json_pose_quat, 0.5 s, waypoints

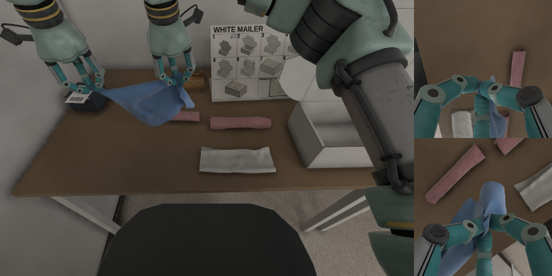R 528 82 271, 21 -1 -98, -93 -31 -20, 6, tips 0 -5 145, 11 8 147, -11 8 147. L 491 294 272, 15 5 -99, 86 49 15, 5, tips 0 4 144, 11 -7 147, -11 -8 148. Base. Head 0 50. Camera 103 2 534, 64 0 -77, 0 -100 0
{"right": {"position": [0.528, 0.082, 0.271], "rotation": [0.061, -0.805, 0.584, -0.088], "gripper": 0.006, "thumb": [0.000, -0.005, 0.145], "index": [0.011, 0.008, 0.147], "middle": [-0.011, 0.008, 0.147]}, "left": {"position": [0.491, 0.294, 0.272], "rotation": [0.052, 0.502, 0.862, 0.057], "gripper": 0.005, "thumb": [0.000, 0.004, 0.144], "index": [0.011, -0.007, 0.147], "middle": [-0.011, -0.008, 0.148]}, "base": [0.000, 0.000, 0.000], "head": [0.001, 0.873]}

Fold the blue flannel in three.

{"right": {"position": [0.569, 0.110, 0.260], "rotation": [0.083, -0.828, 0.539, -0.128], "gripper": 0.000, "thumb": [0.000, -0.001, 0.143], "index": [0.010, 0.006, 0.147], "middle": [-0.011, 0.007, 0.147]}, "left": {"position": [0.509, 0.324, 0.261], "rotation": [0.041, 0.504, 0.857, 0.101], "gripper": 0.000, "thumb": [0.000, 0.001, 0.142], "index": [0.010, -0.006, 0.146], "middle": [-0.010, -0.005, 0.147]}}
